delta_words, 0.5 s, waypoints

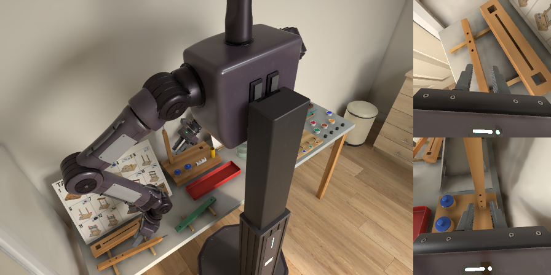R -218 927 968, -67 57 -47, -58 0 82, 28. L -346 968 506, -60 75 -28, -10 28 95, 34. Base. Camera 1797, -4 66 75, 100 7 0

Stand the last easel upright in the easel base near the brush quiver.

L left 3 down 14 near 17 tipaway 11 ccw 18 tipleft 21 B500500500
